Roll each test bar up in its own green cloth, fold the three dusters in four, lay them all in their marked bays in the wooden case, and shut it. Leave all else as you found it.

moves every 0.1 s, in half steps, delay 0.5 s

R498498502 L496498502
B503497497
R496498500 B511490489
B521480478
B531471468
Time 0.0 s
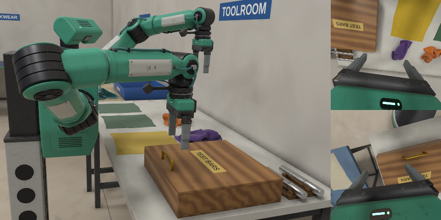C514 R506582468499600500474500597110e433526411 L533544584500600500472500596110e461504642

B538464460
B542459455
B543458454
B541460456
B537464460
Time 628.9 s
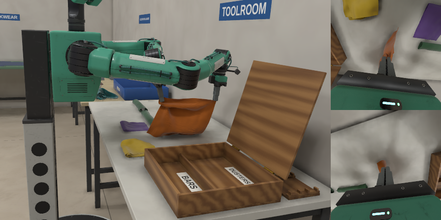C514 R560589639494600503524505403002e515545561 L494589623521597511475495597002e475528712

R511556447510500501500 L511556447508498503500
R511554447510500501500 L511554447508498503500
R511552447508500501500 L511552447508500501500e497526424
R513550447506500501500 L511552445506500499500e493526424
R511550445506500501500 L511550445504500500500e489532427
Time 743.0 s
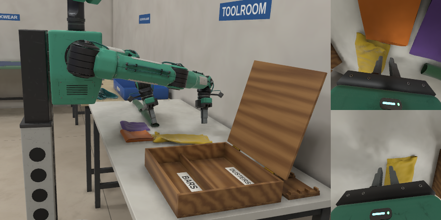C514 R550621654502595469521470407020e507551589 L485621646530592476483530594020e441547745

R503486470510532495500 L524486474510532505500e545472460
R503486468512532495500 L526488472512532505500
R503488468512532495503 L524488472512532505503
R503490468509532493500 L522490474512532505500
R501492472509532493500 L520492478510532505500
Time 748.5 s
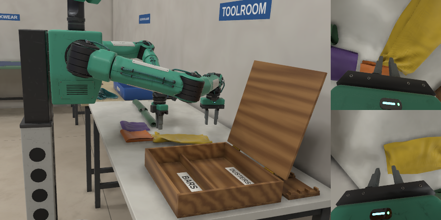C514 R554615629500600500401500489035e517554544 L491628641502600494541494409018e464533725

hold
hold
hold
L500498498
hold
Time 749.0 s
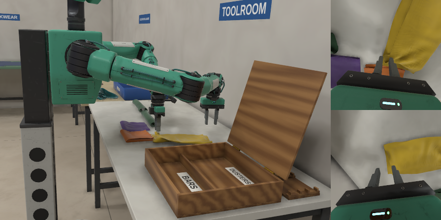C514 R554615629500600500401500489035e517554544 L489631643502600493528493404018e463534726

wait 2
L500506498
L500510498
L500512498
L500510498
hold
L498500500
hold
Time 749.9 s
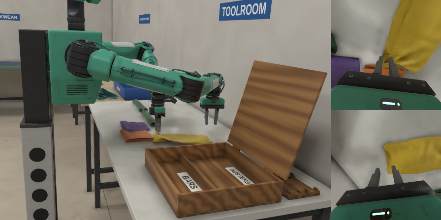C514 R554615629500600500401500489035e517554544 L490632642502600493528493404018e463534725

hold
L498502500
L498506498
L498508498
L498508498
L498504500
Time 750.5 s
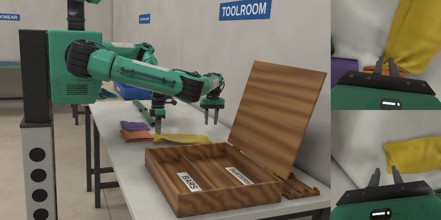C514 R554615629500600500401500489035e517554544 L490633642502600493528493404018e464536725

hold
hold
hold
L500496500500510500500
L500492502500520500500
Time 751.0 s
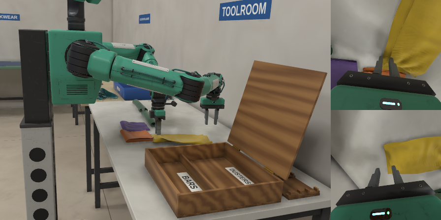C514 R554615629500600500401500489035e517554544 L490635642502600493528493404018e464537724

L502492502500524500500e502486500
L502494502500526500500e505486493
L504496502500530500500
L504498502500530500500
L502500502500526500500
L502502502500522500500
